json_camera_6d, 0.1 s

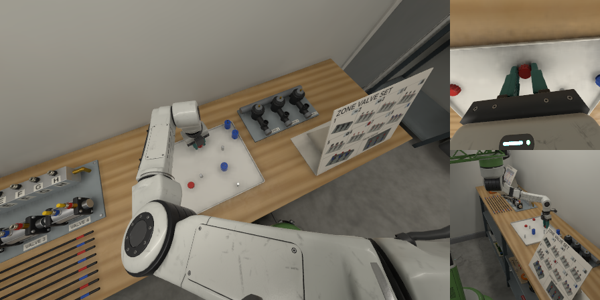R -115 -26 670, 0 37 93, 85 -48 20, 27. Base. Head -28 68. Camera 630, 0 -37 -93
{"arm": {"position": [-0.115, -0.026, 0.670], "rotation": [-0.519, -0.794, 0.317, 0.855, -0.481, 0.195], "gripper": 0.027}, "base": [0.000, 0.000, 0.000], "head": [-0.490, 1.187]}

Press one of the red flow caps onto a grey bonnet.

{"arm": {"position": [-0.115, -0.026, 0.669], "rotation": [-0.519, -0.794, 0.317, 0.855, -0.481, 0.195], "gripper": 0.001}, "base": [0.000, 0.000, 0.000], "head": [-0.490, 1.185]}
